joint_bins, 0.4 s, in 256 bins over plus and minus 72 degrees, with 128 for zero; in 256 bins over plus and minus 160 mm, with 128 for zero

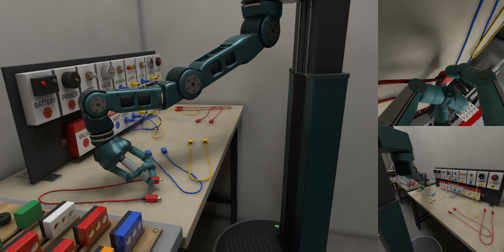R joints -34 61 33 3 -98 -143, 445 331 27, -71 2 -71, -71 2 71, 23, tips 0 27 114, 14 8 151, -14 8 151. Torso joints 559. Base. Camera 312 963 372, 3 -95 -30, -100 -1 -5

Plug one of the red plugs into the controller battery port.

128 128 131 128 125 128 14 128 128 128 128 128 128 128 128 128 158 128 128 128
